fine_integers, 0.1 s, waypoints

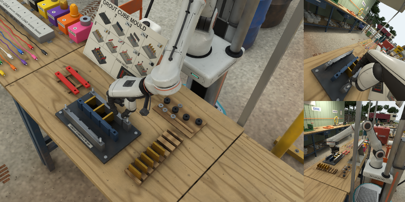R 642 77 126, 3 -8 -100, 33 -94 9, 2, tips 22 50 176, 23 83 178, 9 62 97, -14 59 87, -31 57 79. Base. Camera 1090 584 1011, -50 -40 -77, -69 72 7
64196,7723,12577,30117,5061,174,155,2166,4985,17605,2251,8324,17819,910,6217,9680,-1407,5877,8683,-3132,5713,7855,0,0,0

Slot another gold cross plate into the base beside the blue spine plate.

62340,16712,12590,27297,13923,637,202,2172,4959,17611,2229,8315,17812,914,6305,10387,-1399,5825,9214,-3002,5503,8443,25,-6,-1
